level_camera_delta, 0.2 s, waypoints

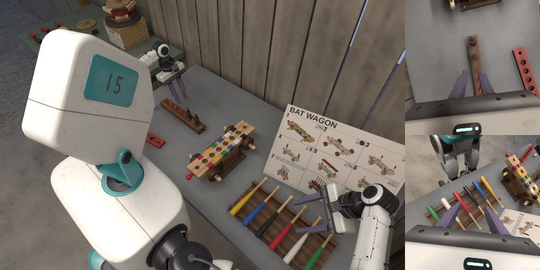R 234 836 349, -53 82 21, 2 -24 97, 73. L -174 857 962, 19 97 -12, -73 6 -68, 32. Base. Camera 987, -7 76 64, 100 9 0

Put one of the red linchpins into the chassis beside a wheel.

R499500501500500500500 L465519527507499512501 B500500500
